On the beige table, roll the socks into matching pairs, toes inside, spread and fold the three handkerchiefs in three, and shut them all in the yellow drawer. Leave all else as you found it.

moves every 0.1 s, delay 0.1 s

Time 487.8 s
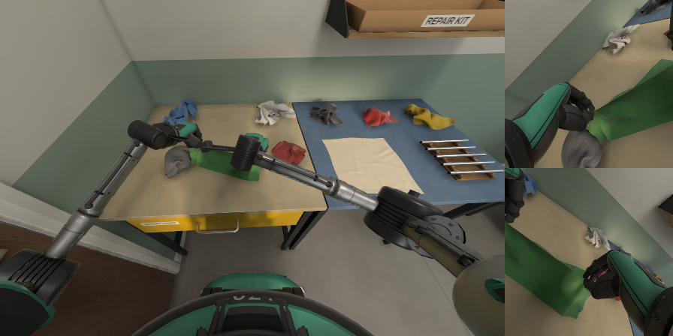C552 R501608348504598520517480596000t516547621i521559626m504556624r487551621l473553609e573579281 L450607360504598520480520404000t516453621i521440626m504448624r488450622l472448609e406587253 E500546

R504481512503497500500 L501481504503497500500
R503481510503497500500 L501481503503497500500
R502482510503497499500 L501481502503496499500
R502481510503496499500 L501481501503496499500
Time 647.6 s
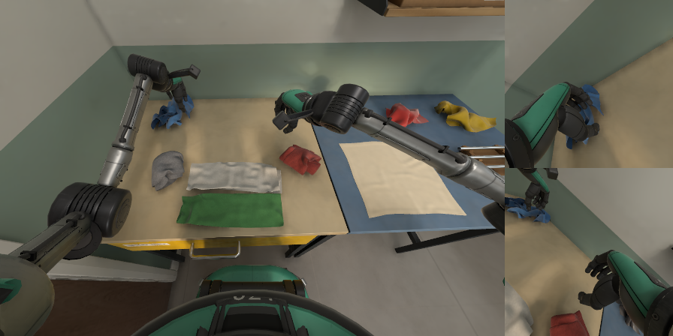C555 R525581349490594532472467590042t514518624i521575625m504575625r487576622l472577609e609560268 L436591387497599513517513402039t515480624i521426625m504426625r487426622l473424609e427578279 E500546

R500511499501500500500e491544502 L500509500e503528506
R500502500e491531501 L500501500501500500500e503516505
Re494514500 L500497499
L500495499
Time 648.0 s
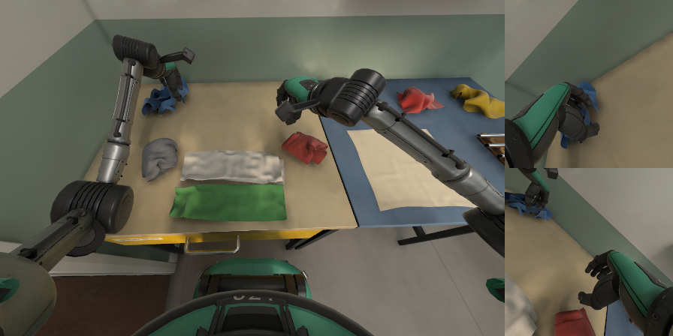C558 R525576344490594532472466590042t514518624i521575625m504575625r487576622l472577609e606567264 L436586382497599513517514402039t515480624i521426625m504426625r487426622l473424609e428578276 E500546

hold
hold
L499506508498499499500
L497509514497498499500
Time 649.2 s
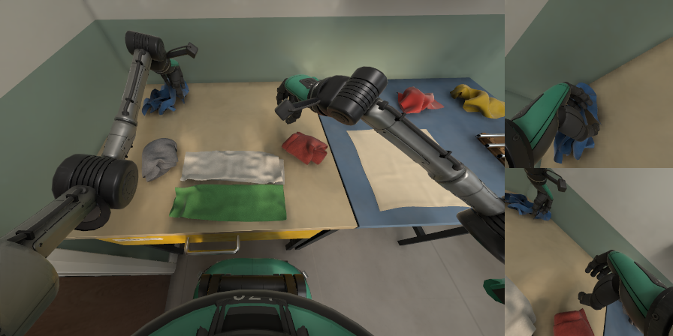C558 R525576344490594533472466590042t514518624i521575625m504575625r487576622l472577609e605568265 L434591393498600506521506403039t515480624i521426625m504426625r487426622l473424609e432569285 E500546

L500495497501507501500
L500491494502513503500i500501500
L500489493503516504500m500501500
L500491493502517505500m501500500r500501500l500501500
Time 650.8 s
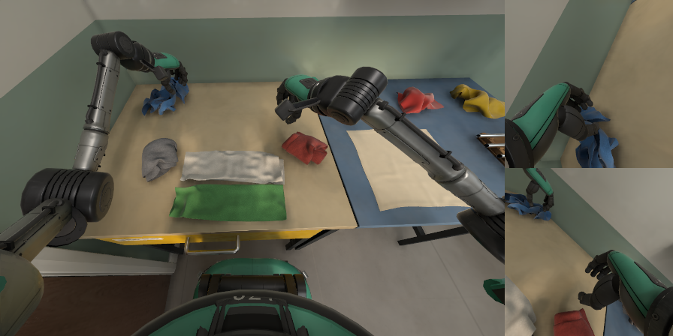C558 R525576344490594533472466590042t514518624i521575625m504575625r487576622l472577609e605568265 L434585389489596526445516418035t515478624i521428625m504428625r487427622l473425609e421571280 E500546

L499506502505515503500
L498506502505515503500
L499507501505515504500
L499506502504514504500
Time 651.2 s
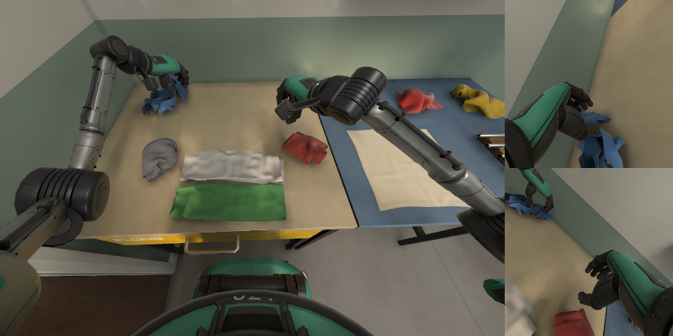C558 R525576344490594532472466590042t514518624i521575625m504575625r487576622l472577609e605568265 L434587390490593535428517433034t515478624i521429625m504428625r487428622l473426609e419570279 E500546

L500507502502510502500
L500508503
L500511503
L500511503
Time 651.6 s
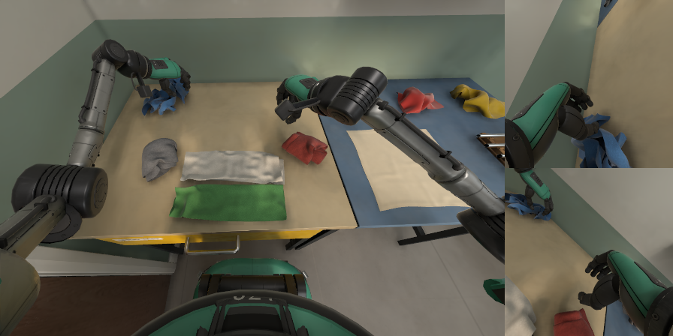C558 R525576344490594533472466590042t514518624i521575625m504575625r487576622l472577609e605568265 L434590392492592539419517445034t515478624i521429625m504428625r487428622l473426609e419569281 E500546

L500512503
L500514503
L500515503
L500514503
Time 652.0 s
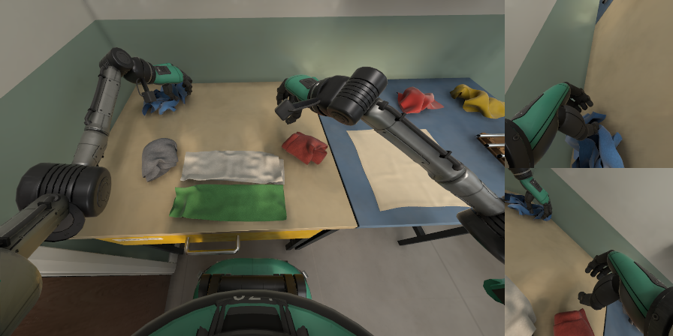C558 R525576344490594533472466590042t514518624i521575625m504575625r487576622l472577609e605568265 L433596393492592539419517444034t515478624i521429625m504428625r487428622l473426609e421569281 E500546

L500509502
hold
L500500500
hold
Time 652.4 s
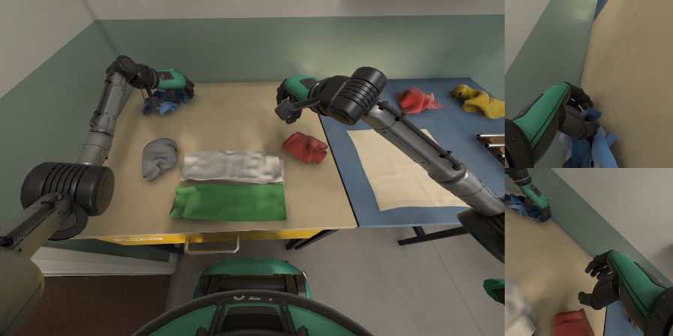C558 R525576344490594532472466590042t514518624i521575625m504575625r487576622l472577609e605568265 L434600394492592539419517444034t515478624i521429625m504428625r487428622l473426609e422569282 E500546

Lt500498500i500502500m500502500r500502500l500502500
Lt500496500i500503500m500501500r500506500l500506500
Lt500498500i500501500m500502500r500501500l500502500
Lt500496499i500503499r500504500l500504500
L500500500t501492498i500505499m500503499r500504500l500504500
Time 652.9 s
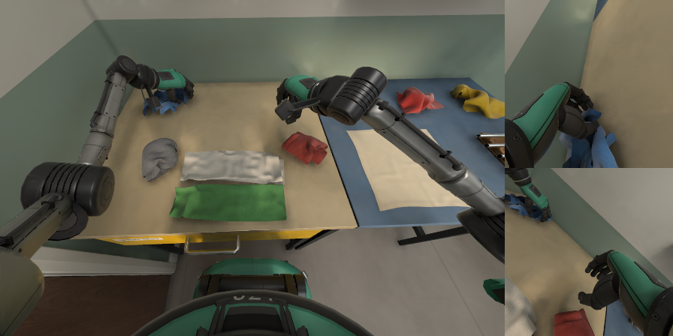C558 R525576344490594532472466590042t514518624i521575625m504575625r487576622l472577609e605568265 L434600394492592539419517444029t515475624i521431625m504430625r487432622l472430609e422569282 E500546

Lt501487497i500507498m500504499
Lt501484496i500508498m500505499
L500500501t501483495i500510498m500505499r500502500l500502500
Lt501486495i500509498m500505499r500502500l500503500
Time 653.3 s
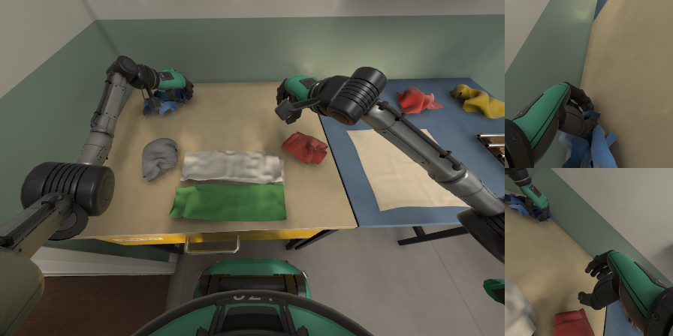C558 R525576344490594532472466590042t514518624i521575625m504575625r487576622l472577609e605568265 L434600394492592539419517444012t516463621i521438623m504434624r487436622l472434609e422569282 E500546

Lt501492497m500505499r500504500l500504500
Lt500497499i499504499m500503500r500504500l500504500
Lt500498500l500503500
L500500500t500500501i500503500r500503500l500502500
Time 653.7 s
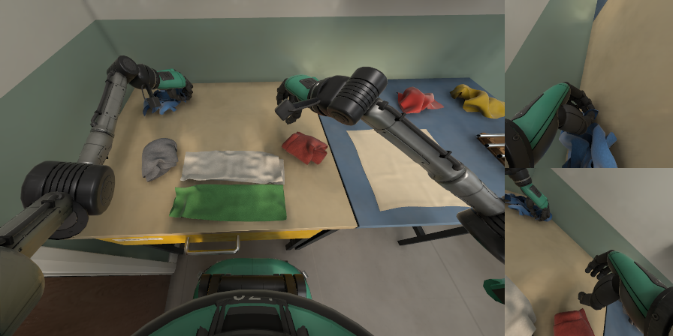C558 R525576344490594532472466590042t514518624i521575625m504575625r487576622l472577609e605568265 L434600394492592539419517444000t516456620i521442623m504439623r487440622l472438609e422569282 E500546

Lt501497499i500505499m500502500l500502500
L500500500t501497499r500502500l500502500
Lt501495498i500506498m500503499r500502500l500502500
Lt501493498
L500500500t501490496i500508497m500504499l500501500
Lt502484493i499512496m500505499
Lt502483492i499513495m500506498r500501500l500501500
Lt502481491i499514495l500501500
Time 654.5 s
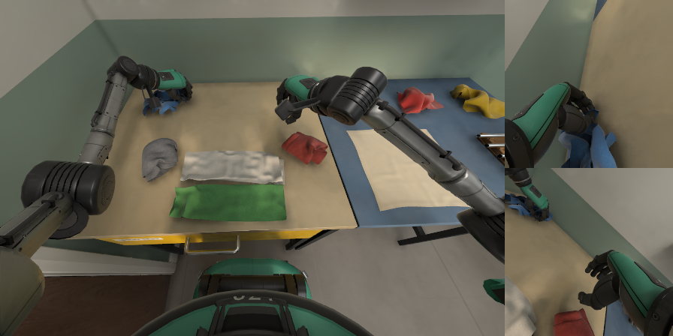C558 R525576344490594532472466590042t514518624i521575625m504575625r487576622l472577609e605568265 L433600395492592539419517444000t516456621i521442625m504442624r487444622l472442609e422569282 E500546

Lt502481491i499515494m500506498r500502500l500502500
Li499516494
L500500500t502480491
Lt502480490m501506497r500501500l500501500
Li499517493m501507497r500502500l500502500
Lt502479489i499518493
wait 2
L502494498500498499500m500507497
L504488497500496497500
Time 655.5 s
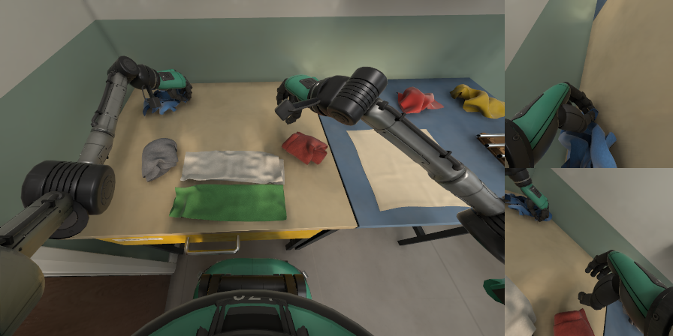C558 R525576344490594532472466590042t514518624i521575625m504575625r487576622l472577609e605568265 L434600395492592539419517444000t516455621i521442625m504443624r487448622l472446609e422569282 E500546

L505485496500495496500
L505485497500495495500i499518493
L505485497500495495500
L504485497500495496500r500501500
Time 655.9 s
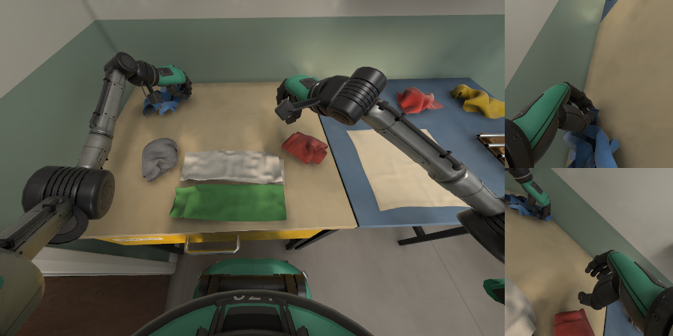C558 R525576344490594532472466590042t514518624i521575625m504575625r487576622l472577609e605568265 L436595393494592539423521440000t516455621i521442625m504443624r487448622l472446609e422571280 E500546

L505486496500496496500l500501500
L505485497500496496500t502478489m500508497
L505485497500496495500
L505485497500495495500
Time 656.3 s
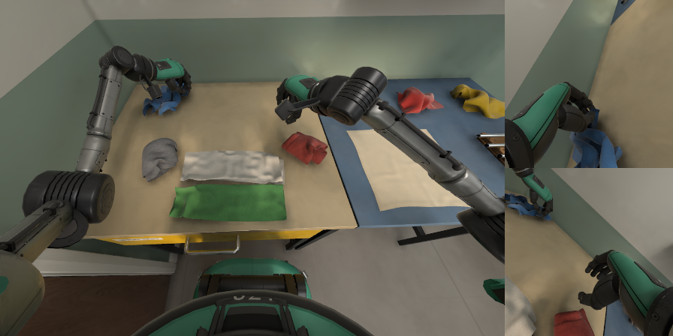C558 R525576344490594532472466590042t514518624i521575625m504575625r487576622l472577609e605568265 L438590392497592539429525435000t517456622i522443626m504444624r487449622l472447609e421572279 E500546

L505486496500495496500i498518493
L505486497500496496500
L503491498t502477489
L502496499500499499500i500519492m501507497r500501500l500501500
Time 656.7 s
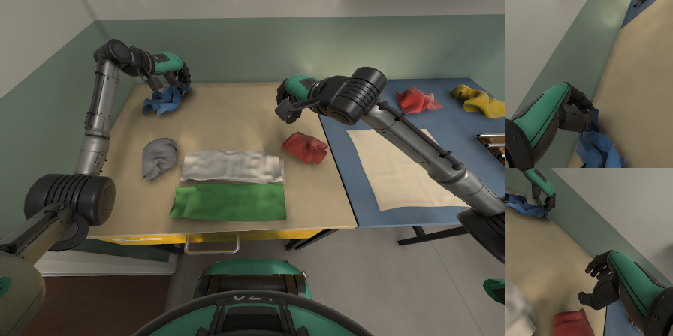C558 R525576344490594532472466590042t514518624i521575625m504575625r487576622l472577609e605568265 L440584391501592539435530430000t516456622i520443626m503445625r487449622l472447609e421573278 E500546

hold
Lm501508496
Lt502477488
Lt502477488r500501500
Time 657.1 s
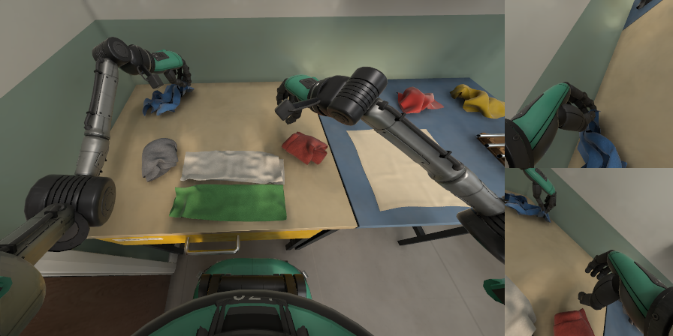C558 R525576344490594532472466590042t514518624i521575625m504575625r487576622l472577609e605568265 L440583390501592539435530430000t517455622i525444626m504444625r487450622l472448609e421573278 E500546

hold
hold
L503488498501497497500
L507477496502494493500
L511470494502493492500
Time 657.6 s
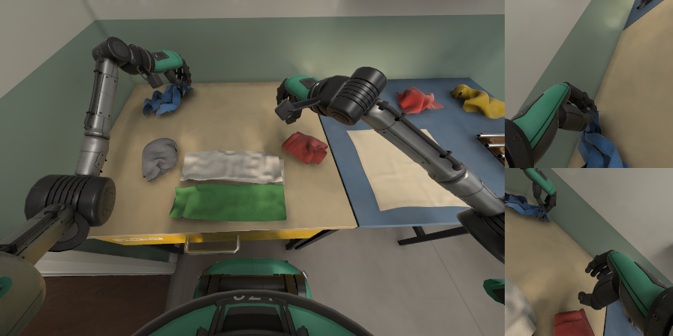C558 R525576344490594532472466590042t514518624i521575625m504575625r487576622l472577609e605568265 L441582390502592539437531429000t517454622i525444626m504445625r487451622l472448609e421574278 E500546

L512471494502493492500
L511471494501493492500i495516493m501508497
L512473494501494491500l500501500
L513473494502494491500
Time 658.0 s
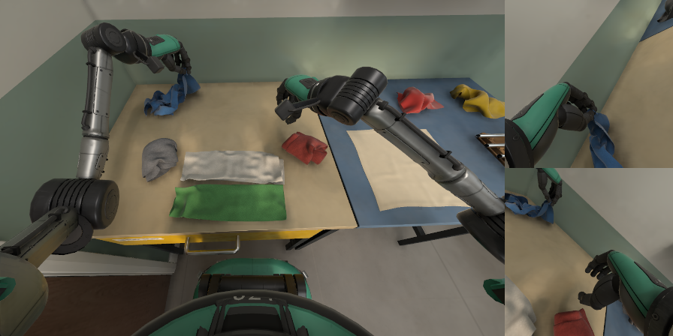C558 R525576344490594532472466590042t514518624i521575625m504575625r487576622l472577609e605568265 L445570388508590542448540424000t516453621i525446625m504445625r487451622l472448609e422575277 E500546

L514474493502493492500
L514473493503492494500
L515473493504492496500
L516475493504492496500
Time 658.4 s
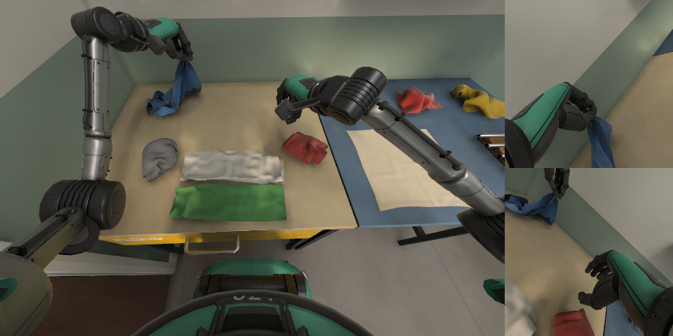C558 R525576344490594532472466590042t514518624i521575625m504575625r487576622l472577609e605568265 L451559386514588546461547421000t515453621i525446625m504445625r487451622l472449609e425576277 E500546

L516475493504492496500
L517476492504492497500
L517475492504491497500
L518476492504491497500e510499504
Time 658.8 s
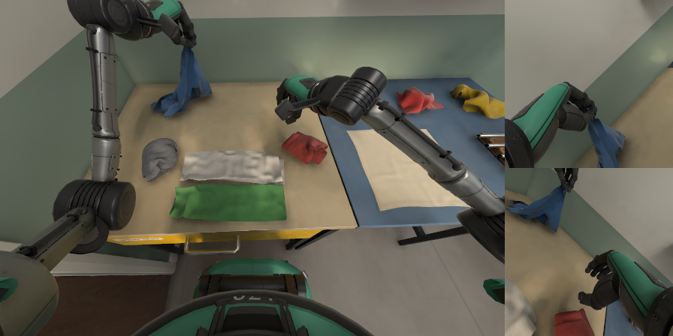C558 R525576344490594532472466590042t514518624i521575625m504575625r487576622l472577609e605568265 L457549383513584552472554420000t515453621i525446625m504445625r487451622l472449609e429578278 E500546

L519476492504492497500e504496505
L520477492504492497500e505495506
L519479493504492497500e505495506
L513487495e503496504
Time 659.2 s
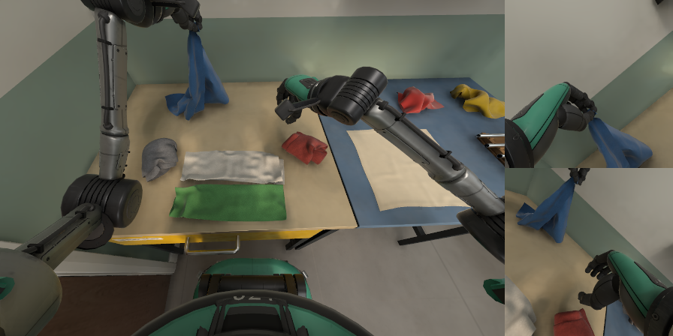C558 R525576344490594532472466590042t514518624i521575625m504575625r487576622l472577609e605568265 L465539380509581558485559421000t515453621i525447625m504445625r487451622l472449609e432576279 E500546

L505494498501498499500
hold
hold
hold
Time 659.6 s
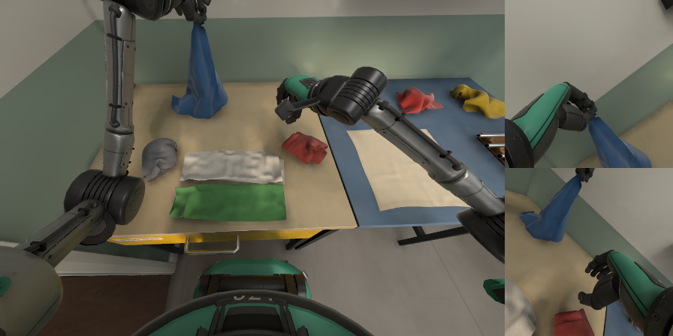C558 R525576344490594533472466590042t514518624i521575625m504575625r487576622l472577609e605568265 L468536379508579561490561421000t515453621i525447625m504445625r487451622l472449609e433575281 E500546

hold
hold
R500498500 L499498499
R500491499501500500500e495501497 L500491499e501493498
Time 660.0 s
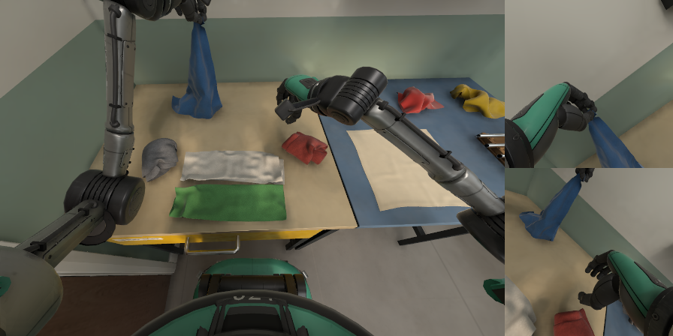C558 R525576344490594532472466590042t514518624i521575625m504575625r487576622l472577609e605568265 L468536379509579560490561421000t515453621i525447625m504445625r487451622l472449609e433575281 E500546

R500482499e490497493 L500481498501500500500e503482496
R500473499e486491491 L500472497e504473494
R500470499e486487492 L500470497e504470494
R499473499e488485493 L500473499e504471495
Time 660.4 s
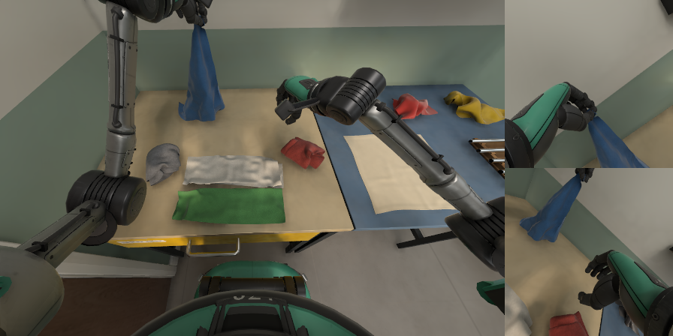C556 R525575347490594533472465589042t514518624i521575625m504575625r487576622l472577609e602572265 L468535381508579561490562422000t515453621i525447625m504445625r487451622l472449609e434575282 E500546

R500477500e490485493 L500477501e504473495
R500481501e490486492 L500481502e503476494
R500483500e490487491 L500483501e503477493
R500488500e490488489 L500489501e502480491
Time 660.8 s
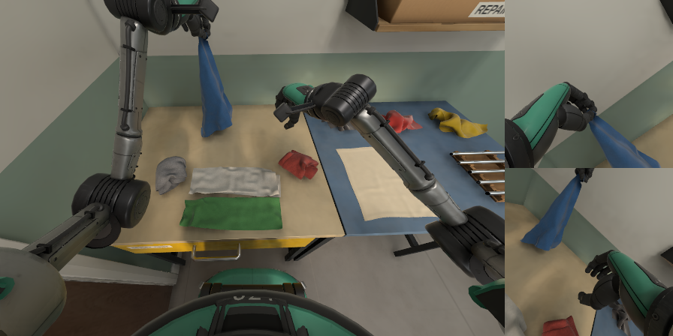C554 R525576352490594533472465590042t514518624i521575625m504575625r487576622l472577609e597578267 L468536386509579561490562422000t515453621i525447625m504445625r487451622l472449609e436575285 E500546

R500495500e491496491 L500497501e502489493
L500502500499500500500
L500503501499500500500
hold
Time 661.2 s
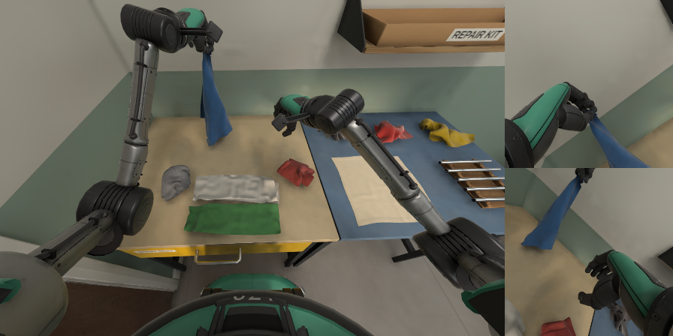C552 R525581355490594533472466590042t514518624i521575625m504575625r487576622l472577609e594582267 L468541389509579561490561422000t515453621i525447625m504445625r487451622l472449609e436577285 E500546

hold
hold
hold
L500499499
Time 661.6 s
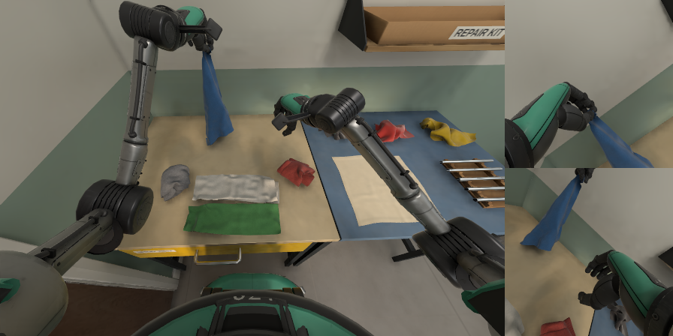C552 R525580354490594533472466590042t514518624i521575625m504575625r487576622l472577609e594582267 L468541389509579560490561421000t515453621i525447625m504445625r487451622l472449609e437577285 E500546

hold
R500500500
hold
hold
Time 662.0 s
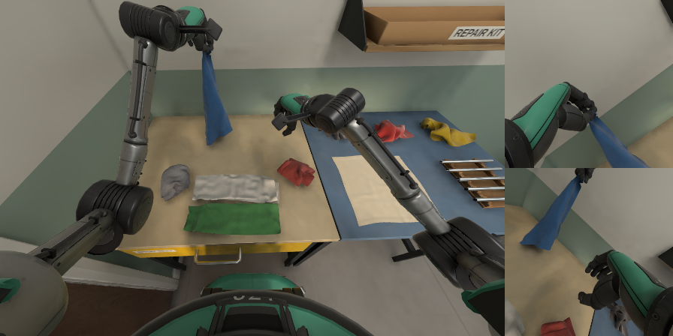C552 R525580354490594533472465590042t514518624i521575625m504575625r487576622l472577609e594582267 L468541389509579560490561422000t515453621i525447625m504445625r487451622l472449609e436577285 E500546

hold
hold
hold
hold
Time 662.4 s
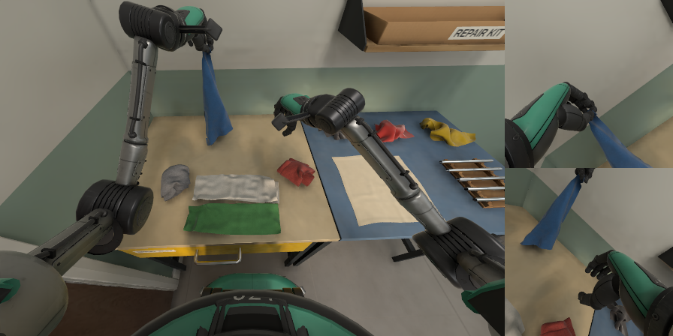C552 R525580354490594533472465590042t514518624i521575625m504575625r487576622l472577609e594582267 L468541389509579560490561422000t515453621i525447625m504445625r487451622l472449609e436577285 E500546

hold
hold
hold
hold
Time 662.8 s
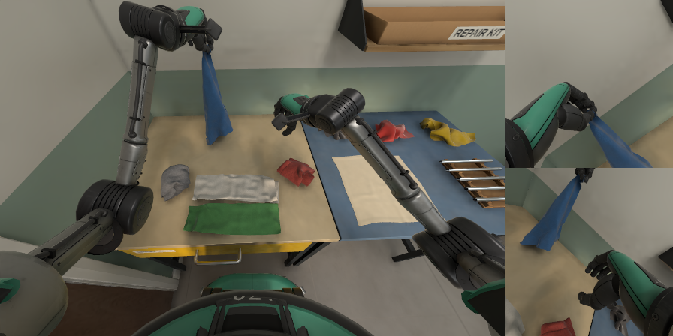C552 R525580354490594533472465590042t514518624i521575625m504575625r487576622l472577609e594582267 L468540389509579561490561422000t515453621i525447625m504445625r487451622l472449609e436577285 E500546

hold
hold
hold
hold
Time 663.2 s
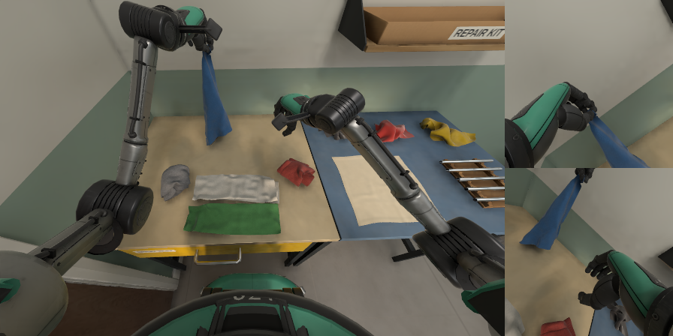C552 R525580354490594533472465590042t514518624i521575625m504575625r487576622l472577609e594582267 L468540389509579561490561422000t515453621i525447625m504445625r487451622l472449609e436577285 E500546

hold
hold
hold
hold
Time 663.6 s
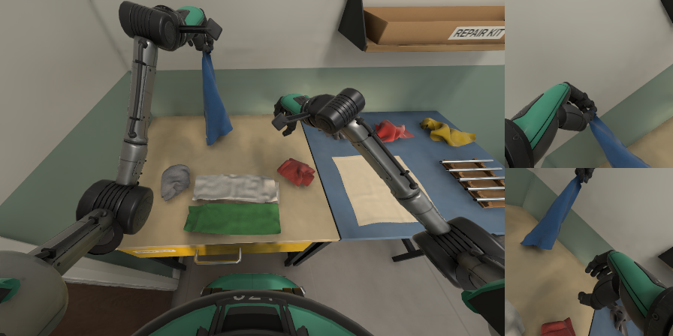C552 R525580354490594533472465590042t514518624i521575625m504575625r487576622l472577609e594582267 L468540389509579561490561422000t515453621i525447625m504445625r487451622l472449609e436577285 E500546

hold
hold
hold
hold
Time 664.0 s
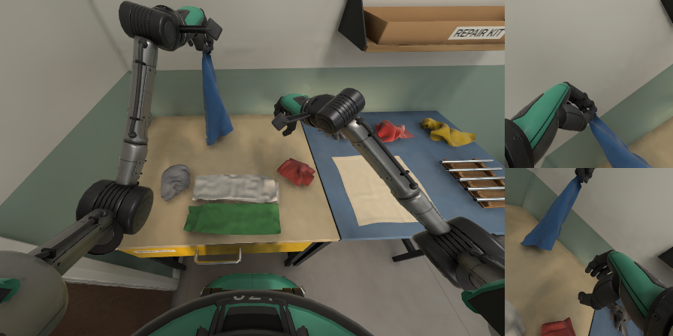C552 R525580354490594533472465590042t514518624i521575625m504575625r487576622l472577609e594582267 L468540389509579561490561422000t515453621i525447625m504445625r487451622l472449609e436577285 E500546

hold
hold
hold
hold
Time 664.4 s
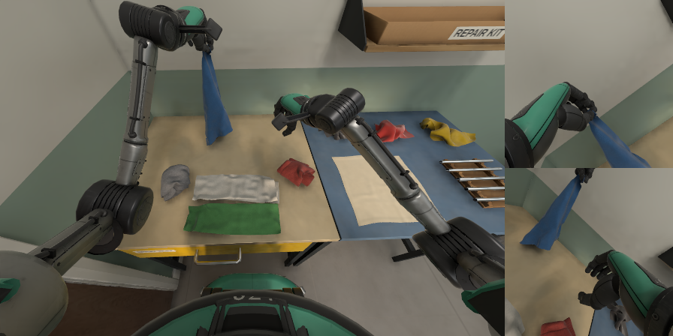C552 R525580354490594533472465590042t514518624i521575625m504575625r487576622l472577609e594582267 L468540389509579561490561422000t515453621i525447625m504445625r487451622l472449609e436577285 E500546

hold
hold
hold
hold
